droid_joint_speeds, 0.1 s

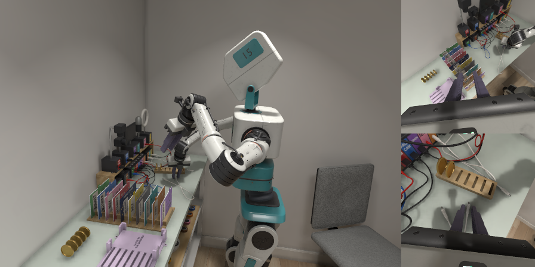R joints 62 37 -87 103 45 -101 132, 461 -257 18, 19 -42 -88, -91 -42 0, 20. L joints 98 73 -61 130 101 -84 27, 408 212 370, 47 -33 -82, -57 -82 0, 30. Torso joints 395. Base. Camera 162 1278 767, 10 -95 -29, -99 -12 5

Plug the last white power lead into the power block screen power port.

[-0.02, -0.01, -0.01, -0.03, -0.02, 0.03, 0.00, 0.84, 0.00, -0.01, 0.00, -0.01, 0.00, 0.00, 0.00, 0.77, 0.000, 0.000, 0.000, 0.00]
